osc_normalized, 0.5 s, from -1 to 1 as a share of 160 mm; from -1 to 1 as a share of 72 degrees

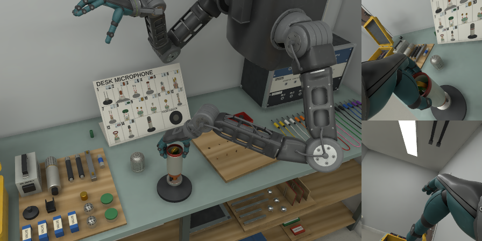R 583 -62 629, 76 30 -57, 61 -7 79, 96, tips 15 -12 123, 21 106 124, 4 106 125, -13 107 122. L 394 116 196, 1 0 -100, -76 65 -1, 52, tips 15 -13 124, 21 -81 125, 4 -81 125, -12 -74 122. Base. Camera 734 885 1009, -33 -71 -62, -91 41 2

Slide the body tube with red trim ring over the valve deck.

[0.000, 0.000, 0.000, 0.000, 0.000, 0.000, -1.00, 0.000, 0.000, 0.000, 0.000, 0.000, 0.000, 0.000, 0.000, 0.000, 0.000, 0.000, 0.000, -0.001, -0.002, -0.042, 0.000, 0.000, 0.000, 0.21, 0.000, 0.000, 0.000, 0.000, 0.000, 0.000, 0.000, 0.000, 0.000, 0.000, 0.000, 0.000, 0.000, 0.000, 0.000]
